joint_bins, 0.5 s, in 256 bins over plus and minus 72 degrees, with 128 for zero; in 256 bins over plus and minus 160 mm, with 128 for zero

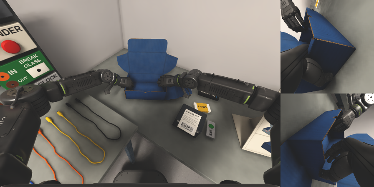R joints 75 51 -92 98 75 -27 -48, 593 -148 70, 62 -4 -79, 8 100 1, 26, tips 10 20 105, 18 60 105, 3 58 105, -10 57 102, -24 60 92. L joints 74 34 -93 77 102 -34 -70, 611 80 22, 44 -3 -90, 2 100 -3, 5, tips 9 -30 103, 17 -46 104, 3 -48 104, -11 -49 102, -24 -49 91. Torso joints 677. Base. Head 0 50. Camera 124 -1 544, 65 0 -76, 0 -100 0

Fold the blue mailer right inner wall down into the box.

134 130 133 137 117 104 177 194 128 120 128 128 136 128 128 140 128 128 138 128 129 138 127 128 128 128 128 128 128 128 1 128 128 128 128 128 128 128 128 128 128 129 128 128 128 128 129 128 128 128 128 128
